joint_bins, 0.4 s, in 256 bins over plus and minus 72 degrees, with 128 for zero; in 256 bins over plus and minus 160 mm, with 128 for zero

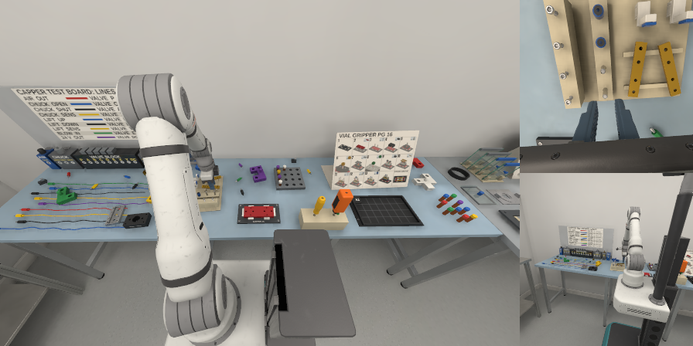R joints 79 31 114 0 36 -85, 153 -474 95, 0 0 -100, 10 -99 0, 22. Torso joints 525. Base. Head -90 46. Camera -76 69 738, 0 -70 -72, -100 0 0

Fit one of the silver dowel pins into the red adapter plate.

128 136 129 128 118 129 50 128 128 128 128 128 128
